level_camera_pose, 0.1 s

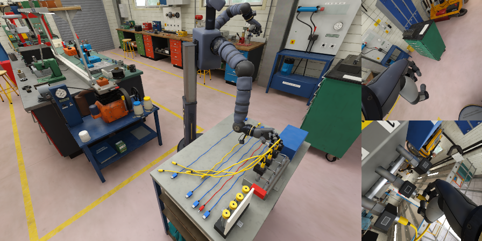R 455 607 581, 22 -4 -97, 97 -1 22, 0, tips 16 40 104, 18 61 107, 6 45 63, -10 43 56, -22 42 51. L 568 262 1445, 0 100 0, -98 0 -19, 13, tips 17 -27 106, 17 -67 107, 6 -43 74, -10 -40 66, -21 -39 60. Base. Camera 807, -3 59 81, 100 4 0
R614652395522496403597499522000t500500500i500500500m500500500r500500500l500500500 L642565611500600500402500481013t500500500i500500500m500500500r500500500l500500500 B500500500

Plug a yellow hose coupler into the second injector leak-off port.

R613653395522497403597500522000t506524485i508468470m500496507l501500501
